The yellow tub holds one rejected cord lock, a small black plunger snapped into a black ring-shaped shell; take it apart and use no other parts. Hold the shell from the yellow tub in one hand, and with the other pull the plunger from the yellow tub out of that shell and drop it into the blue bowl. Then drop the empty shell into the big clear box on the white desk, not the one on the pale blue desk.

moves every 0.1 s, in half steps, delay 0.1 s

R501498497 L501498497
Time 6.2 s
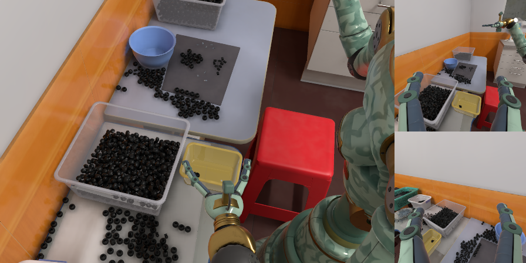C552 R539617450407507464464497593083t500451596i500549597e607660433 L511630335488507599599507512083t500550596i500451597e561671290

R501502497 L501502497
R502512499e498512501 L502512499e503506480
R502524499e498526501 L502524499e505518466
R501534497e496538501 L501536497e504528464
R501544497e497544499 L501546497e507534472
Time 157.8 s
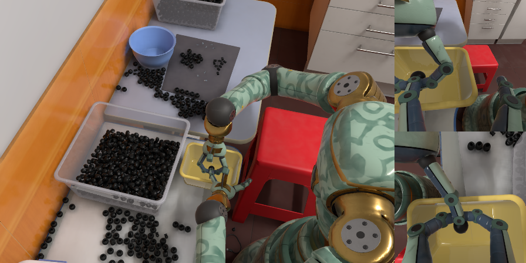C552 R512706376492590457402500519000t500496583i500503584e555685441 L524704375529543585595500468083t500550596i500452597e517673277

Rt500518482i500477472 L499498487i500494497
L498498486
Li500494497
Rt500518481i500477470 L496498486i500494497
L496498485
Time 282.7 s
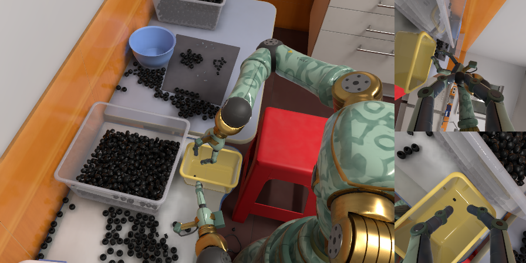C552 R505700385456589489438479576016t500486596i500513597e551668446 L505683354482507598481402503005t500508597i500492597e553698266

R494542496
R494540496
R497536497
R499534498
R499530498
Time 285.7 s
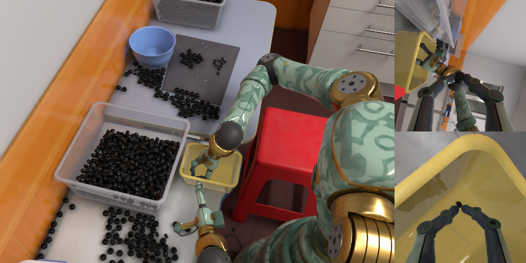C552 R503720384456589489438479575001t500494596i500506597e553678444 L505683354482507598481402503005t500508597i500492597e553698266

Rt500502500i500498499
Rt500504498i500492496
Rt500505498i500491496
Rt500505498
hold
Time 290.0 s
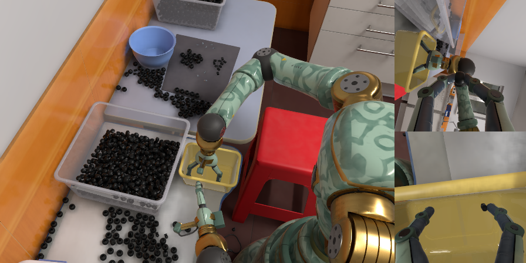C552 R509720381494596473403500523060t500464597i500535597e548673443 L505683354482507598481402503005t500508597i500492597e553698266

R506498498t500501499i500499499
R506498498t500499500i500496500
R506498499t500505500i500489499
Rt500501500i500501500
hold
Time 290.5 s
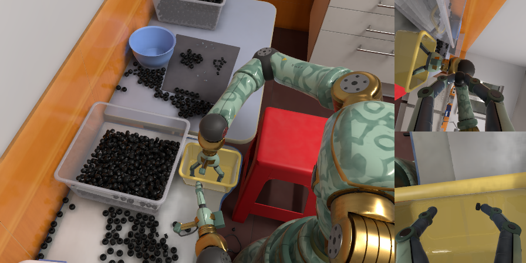C552 R510720380494596473403500523049t500468597i500527597e549673443 L505683354482507598481402503005t500508597i500492597e553698266

Rt500498500
hold
Rt500501500i500499500
R502498499496500502500t500506500i500491500
R502498499494500502500t500504500i500497500
R503500501494500502500t500505500i500494500
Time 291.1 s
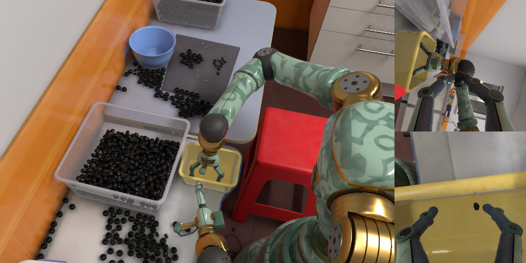C552 R510720380493596472403500523051t500469596i500531597e549673443 L505683354482507598481402503005t500508597i500492597e553698266

R503500501494500501500t500501500i500499500
R502500499494500501500i500494499
R502498499494500502500t500507499i500488498
R502498499t500501500i500501500
Rt500499500
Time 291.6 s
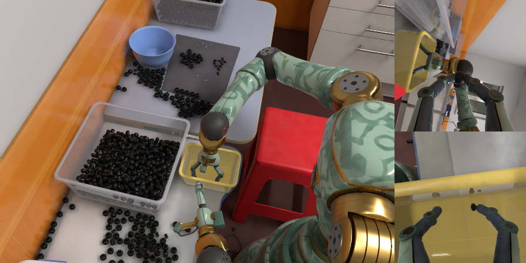C552 R510720380492594467403500523038t500473596i500522596e551674444 L505683354482507598481402503005t500508597i500492597e553698266

Ri500507501
Rt500501500i500502500
Rt500501500
Rt500503500i500496500
Rt500507499i500488498
Rt500503500i500496500
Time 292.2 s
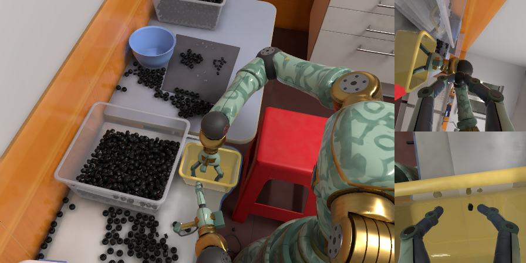C552 R510720380492594467403500523040t500474596i500525597e551674445 L505683354482507598481402503005t500508597i500492597e553698266

Rt500500501i500501500
Rt500500501i500503501
hold
Rt500503499i500496499
Rt500508498i500488497
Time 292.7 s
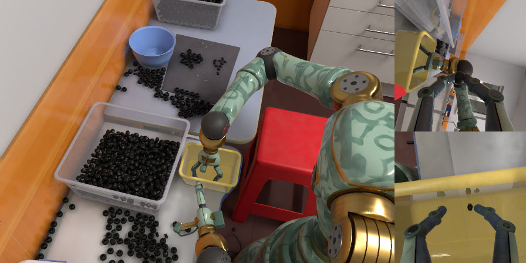C552 R510720380492594467403500523033t500478597i500522597e551674445 L505683354482507598481402503005t500508597i500492597e553698266

Rt500503500i500498500
Rt500506499i500493499
Rt500501500i500500501
Rt500505499i500492499
Rt500500501i500500501
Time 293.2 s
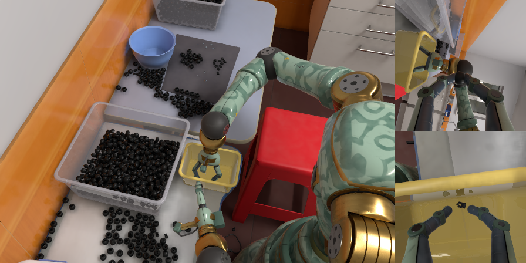C552 R510720380492594467403500523018t500485596i500514596e551674445 L505683354482507598481402503005t500508597i500492597e553698266

Rt500505499i500494498
Rt500501500i500499500
Rt500500501i500502501
Rt500501500i500499500
Rt500500501i500502501
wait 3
R502494499t500506500i500496501
R502490499
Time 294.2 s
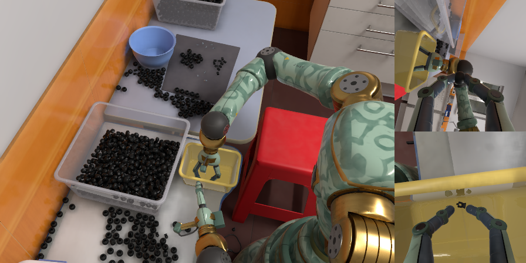C552 R510720380492594467403500523013t500488597i500512596e551674445 L505683354482507598481402503005t500508597i500492597e553698266

R501492497500504500500t500506500i500495500
R499494494502508499500t500506500i500494500
R499496492502510499500i500494500
R499498492502512499500i500495499
R499500492500512500500t500506497i500491496
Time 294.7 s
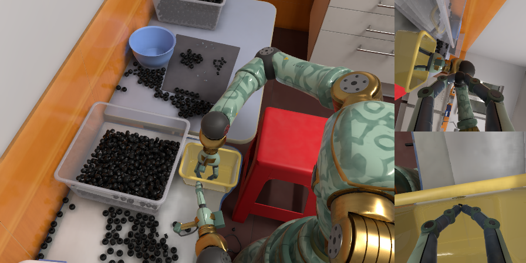C552 R509718379491594468404500528000t500496597i500506598e550673444 L505683354482507598481402503005t500508597i500492597e553698266

R499500492500510500500t500511494i500485492
R498502496t500509495i500487493
R500504500502502499500t500505498i500492497
R502506499
R502506499i500493497
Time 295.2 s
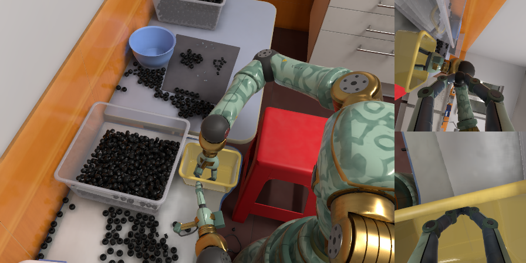C552 R509719378489595470406500535000t500498596i500504597e549674443 L505683354482507598481402503005t500508597i500492597e553698266

R503504503i500493496
R505502507t500504497
R504500509500506500500
R503498507500512500500
R503498507502516499500
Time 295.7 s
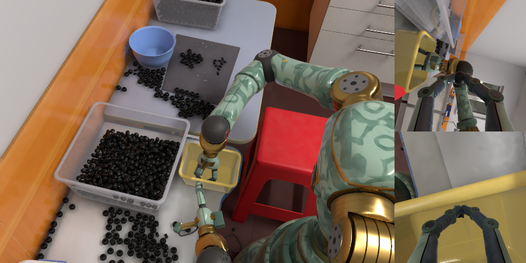C552 R509720379489595470407500536000t500497596i500505597e550675443 L505683354482507598481402503005t500508597i500492597e553698266

R505498507502518499500i500494497e502494504
R505498507502520499500t500504498
R505498507502520499500
R505498507502520499500t500506497i500491496
R505498507502520499500t500510495i500485492
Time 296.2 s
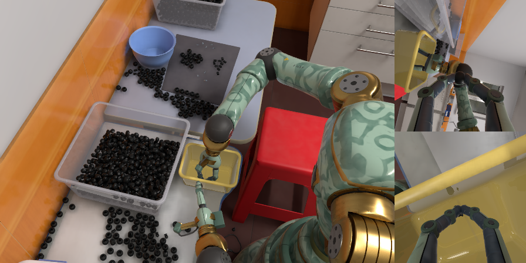C552 R510720381485595474414501551000t500497596i500505597e551674444 L505683354482507598481402503005t500508597i500492597e553698266

R505500507502520499500t500511494i500483491
R506500508501520497500t500511494
R506498508503520497500
R507498506504520498500t500512494i500483490
R506498504502520499500
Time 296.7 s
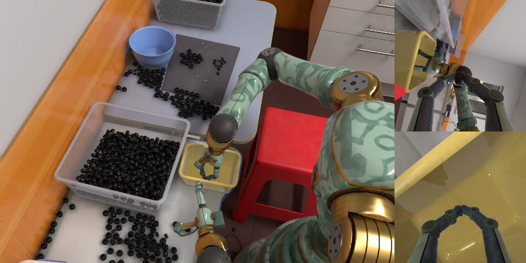C552 R511720383482596479425501566000t500498596i500504597e552674445 L505683354482507598481402503005t500508597i500492597e553698266

R507498506502520499500t500511494
R505498507502520499500
R504498505502520499500
R503492501
R501482497500504500500
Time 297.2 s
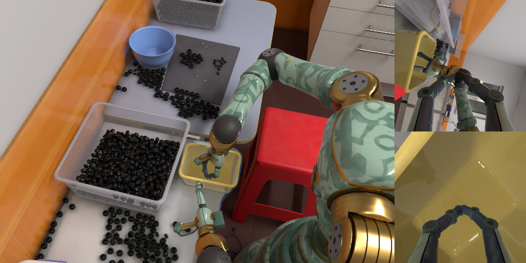C552 R512720384479597484439500579000t500498596i500504597e553675445 L505683354482507598481402503005t500508597i500492597e553698266

R502476499
R503476503
R503484503
hold
Rt500508496i500487494
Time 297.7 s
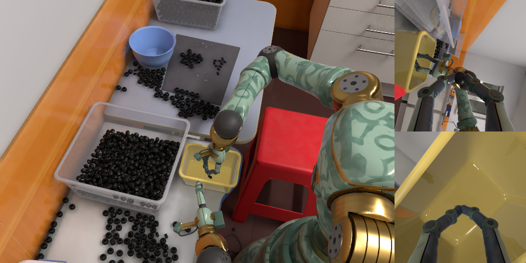C552 R512715385479597485440500580000t500498596i500504597e552673446 L505683354482507598481402503005t500508597i500492597e553698266

R502498499t500504498i500494497
R502494499t500503498
R502476499500502500500
R502458499500506500500
R502458499500524496500i500494497
R504466498501544493500
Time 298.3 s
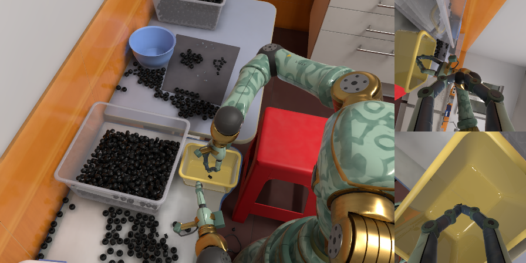C552 R512711384479597485442500581000t500497596i500505597e552671446 L505683354482507598481402503005t500508597i500492597e553698266

R504478498501556491500
R504484500501560491500t500503498
R504488500501560493500
R504488498500560496500
R502488499501562497500
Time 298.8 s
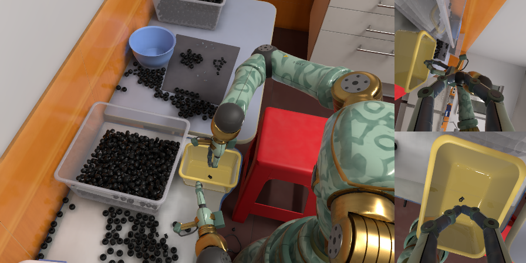C552 R512705384482598495487502599000t500497596i500505597e547671443 L505683354482507598481402503005t500508597i500492597e553698266

R504488500503562497500
R504488500502560499500e482488488
R504488498503560501500e479472492
R504490498503560501500i500495497e477462492
R504490498503560503500e477458492
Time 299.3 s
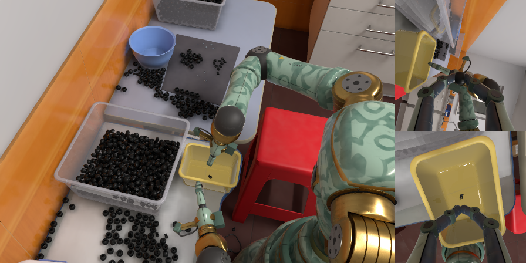C552 R513702384484598507542500591000t500497596i500504597e543669439 L505683354482507598481402503005t500508597i500492597e553698266

R504490500503552503500t500503498i500495498e483472492
R503490501502540504500i500495498e488480492
R503494501501522502500e494488496
hold
hold
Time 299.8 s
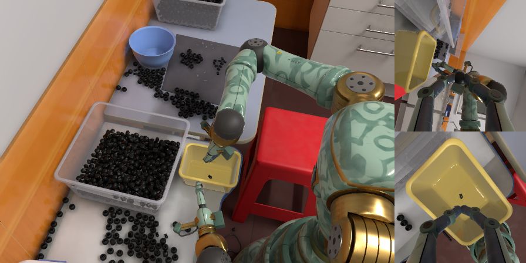C552 R513700385486598516575500567000t500497595i500505596e539662438 L505683354482507598481402503005t500508597i500492597e552698266

R502500499
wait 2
Rt500501500i500498499
Rt500491503i500510504
Rt500472506i500526505
Rt500457502i500541502
Rt500463498i500537497
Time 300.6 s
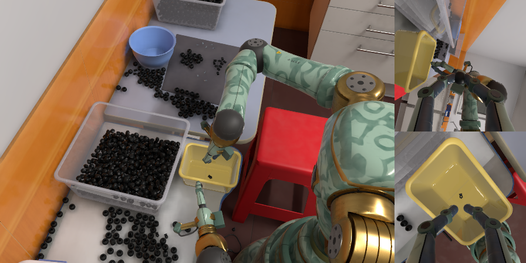C552 R513700384486598516575500567016t500487599i500514600e539662437 L505683354482507598481402503005t500508597i500492597e553698266

Rt500478495
hold
Ri500503498
hold
Rt500508499i500491497
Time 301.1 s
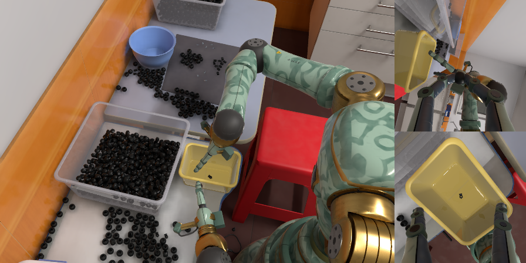C552 R513700384486598516575500567083t500449597i500548598e539662437 L505683354482507598481402503005t500508597i500492597e553698266

R503498501497500499500t500513496i500490495
R503500501i500491494
R503500501497500499500t500508493i500492490
R503500501497500497500t500511490i500490489
Rt500512492i500490492
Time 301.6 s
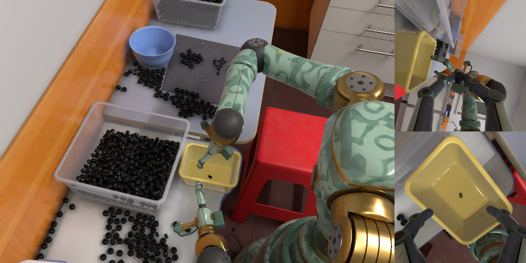C552 R513700385487598514575500567058t500464591i500533591e539662438 L505683354482507598481402503005t500508597i500492597e553698266

R501502502498498496500t500510495i500491496
R501502502497498497500t500508498i500490498
Rt500512499i500488499
R503500501497500497500t500512498i500497498
Rt500506500i500497500
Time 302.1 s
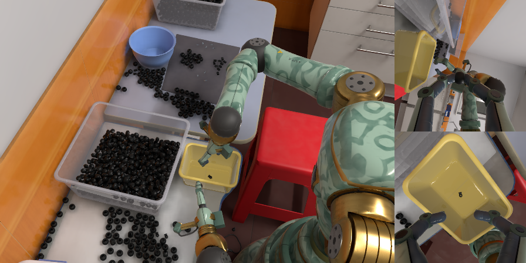C552 R513701385490599511574500567025t500482584i500518585e540662439 L505683354482507598481402503005t500508597i500492597e553698266

R502500499497498497500t500500501i500497500
R502500499497498497500t500498501i500496501
R503502501497500497500i500499500
R503502501497500497500t500501499i500496499
Rt500500499i500499500
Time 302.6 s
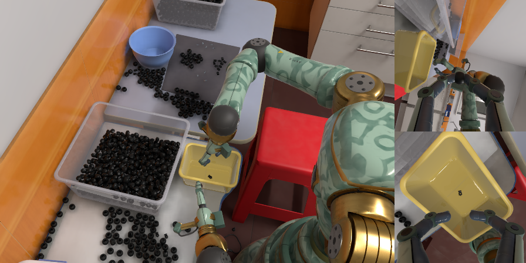C552 R513701385493599508574500568019t500485585i500515585e541663439 L505683354482507598481402503005t500508597i500492597e553698266

R501500502497498499500t500502499i500496499
R501500502497498497500t500501501i500500501
R503500501
R503500501497500499500
R503500501497500499500i500501500
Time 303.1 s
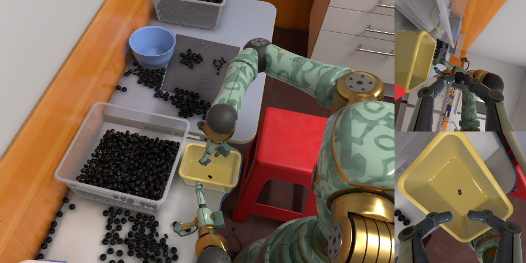C552 R513702385495600506573500568016t500486585i500513585e541663440 L505683354482507598481402503005t500508597i500492597e553698266

hold
R502500499499498498500
hold
R503512501499500498500
R503534501
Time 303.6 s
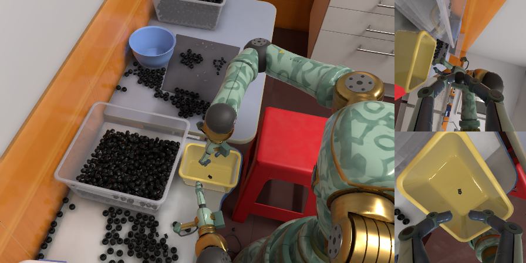C552 R513702385496600504572500569017t500486585i500514585e541663440 L505683354482507598481402503005t500508597i500492597e553698266

R501552502
R502560499
R502556499
R503548501
R503538501
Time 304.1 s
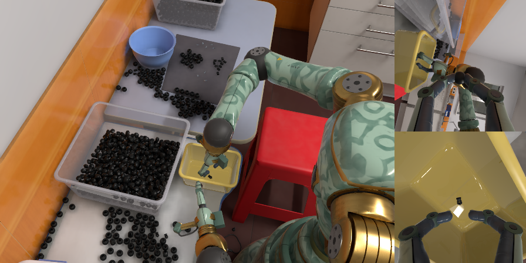C552 R513716385497600504572499569017t500486585i500514585e543670439 L505683354482507598481402503005t500508597i500492597e553698266

R502530499
R502520499
hold
hold
hold
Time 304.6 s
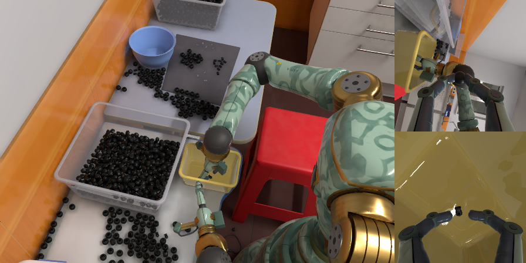C552 R514722385497600504572500569017t500486585i500514585e544673439 L505683354482507598481402503005t500508597i500492597e553698266

R502502499
R500506500
R500506500
R502506499
hold
Rt500499500
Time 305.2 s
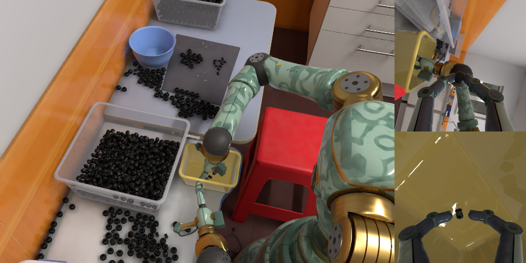C552 R513724385497600504572499569017t500486585i500514585e544674438 L505683354482507598481402503005t500508597i500492597e553698266

Rt500504500i500495500
hold
Rt500504500i500495500
Rt500503500i500495500
Ri500495500
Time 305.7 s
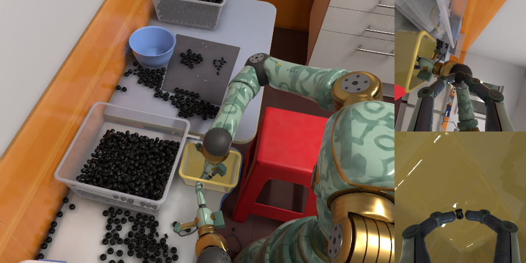C552 R513724385497600504572500569008t500490584i500509585e544674438 L505683354482507598481402503005t500508597i500492597e553698266

Rt500503500i500495500
Rt500500499i500498498
Rt500502498i500495496
hold
R503492501t500504498i500494497
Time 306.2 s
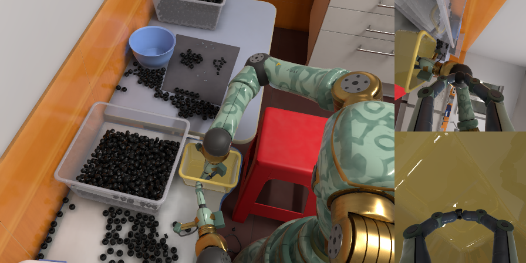C552 R513724385497600504572499569004t500491584i500506584e544674438 L505683354482507598481402503005t500508597i500492597e553698266

R503484501
R500482500
R500482500
R502482499
R503482501
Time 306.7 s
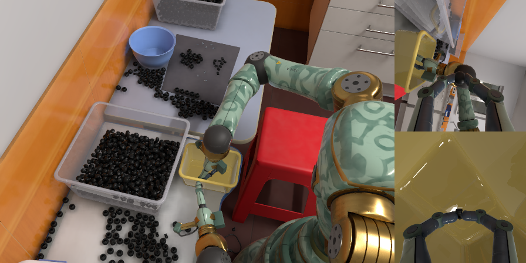C552 R513721385497600504572500569004t500492584i500506584e544672439 L505683354482507598481402503005t500508597i500492597e553698266

R503488501
hold
hold
R502476499
R502454499
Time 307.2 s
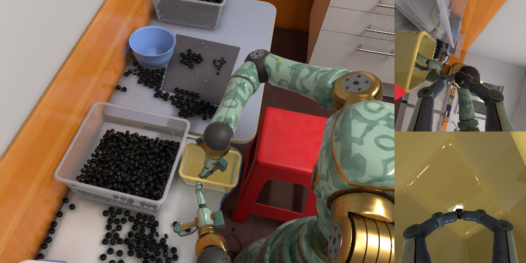C552 R513718385497600504572500569004t500492584i500506585e544671439 L505683354482507598481402503005t500508597i500492597e553698266

R503444501
R501440502
R500440500
R502440499
R504444498
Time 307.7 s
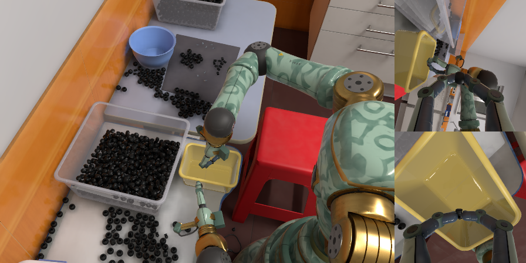C552 R513706385496600504573500569004t500492584i500506585e542665440 L505683354482507598481402503005t500508597i500492597e553698266

R503452501e494470502
R503470501
hold
hold
hold
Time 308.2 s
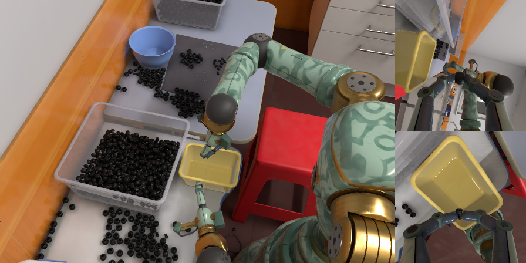C552 R513695385497600504572500569003t500492584i500506584e541659440 L505683354482507598481402503005t500508597i500492597e553698266

hold
R503476507
R502452521 L501498502498500501500
R497438543502500504500e522450525 L492496508491498508500
R489438566506498508500e537446536 L484494513482494519500
R475458585509498511500 L475490522471492528500
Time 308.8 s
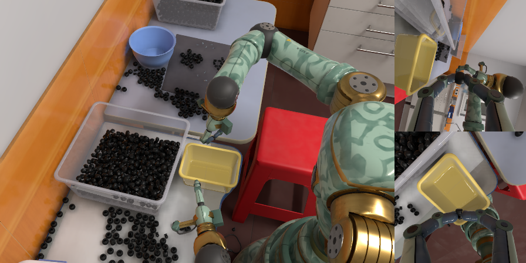C552 R513685391495600505572500569003t500492584i500506584e543654443 L504683355481510598485401508005t500508597i500492597e551697266

R463482596513496514500 L466488528462492534500
R457498603516496517500 L458486529459492537500
R457500603516496517500 L458486529458494538500
R457502603516496517500 L459486531455496537500
R456502604516496517500 L459486531454498535500
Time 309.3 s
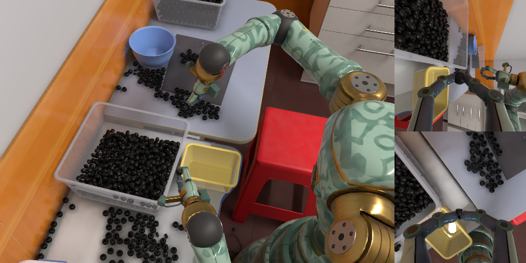C552 R502681418481597517570501572003t500492584i500506584e555650452 L493680362468536588514410542005t500508597i500492597e535693273

R457502603516498517500 L459484531453502533500
R457500601516498517500 L461484530453504531500
R456500600516496517500 L461486530449506528500
R458500601516496517500 L459486531448508527500
R458502601516496517500 L459486531449510524500
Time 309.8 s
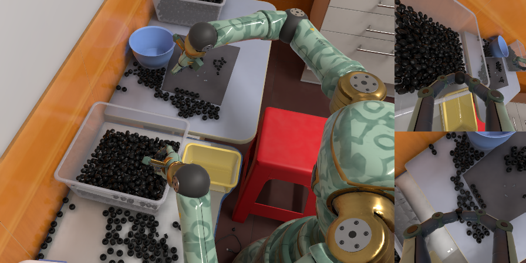C552 R489682446466589529567502574003t500492584i500506584e562651455 L481677370456560567537445575005t500508597i500492597e518684287

R457500601516496517500 L461486530449512522500
R457500601516498517500 L459488531448514520500
R457500601516498517500 L461494530449514518500e471440560
R456502600516496517500 L467518525462512512500
R457502597516496517500 L477540517475508508500
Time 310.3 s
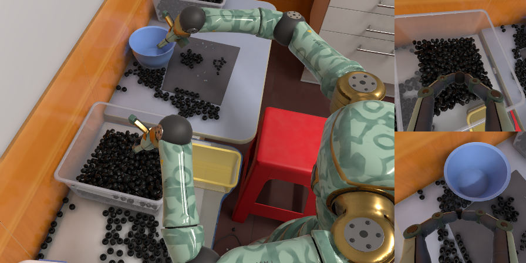C552 R476683474452578540565501576003t500492584i500506584e561653455 L470676378450577539553492584005t500508597i500492597e507669304

R460514585515498515500 L486550508
R467532571512500512500 L491550504496500502500
R479546546508500508500 L494548502
R486554523 L497546503
R491552510 L498542501
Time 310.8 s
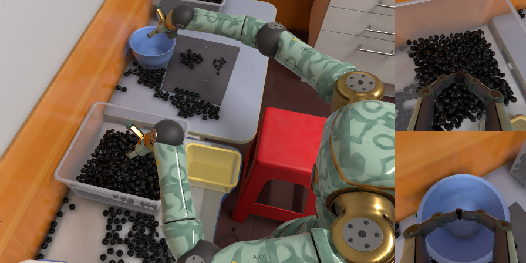C552 R466691493444568546564500577003t500492584i500506584e550657448 L466689381449579534555500583005t500508597i500492597e508672308

R495546504 L498534501
R499524498 L500520500
R502506495
hold
hold
